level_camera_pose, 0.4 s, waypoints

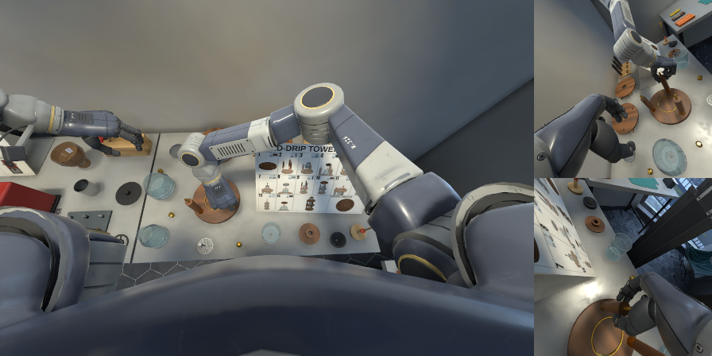R -132 634 212, -13 97 22, 49 25 -84, 22, tips 15 27 124, 23 64 125, 7 64 125, -10 40 66, -21 39 60. L -387 455 290, 5 100 2, -92 5 -38, 44, tips 15 -17 124, 24 -76 125, 6 -76 125, -10 -41 66, -21 -39 60. Base. Head -3 66. Camera 767, 0 91 41, 100 0 0
R467658303487597522549525416022t500500500i500500500m500500500r500500500l500500500 L403614323505600502408505462044t500500500i500500500m500500500r500500500l500500500 B500500500 E500500

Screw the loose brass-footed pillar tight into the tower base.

R467658303507597525476526407005t501512498i500497499m499497499r500500495l501501496 L403614323504600502408505462044t500501500r500500499l501500499 E500498
